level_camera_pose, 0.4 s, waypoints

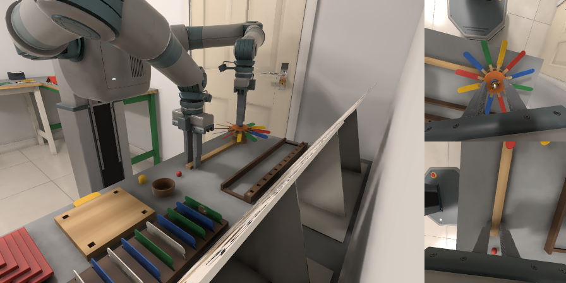R -55 342 639, 0 100 0, 78 0 -62, 22. L 117 266 854, 0 100 0, 27 0 96, 42. Base. Camera 356, 1 39 92, 100 -2 0
R486586410500600500578500438022 L529566464500600500527500596042 B500500500

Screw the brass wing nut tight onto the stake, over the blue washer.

R486586410500600500578500438021 L529566463500600500430500571042
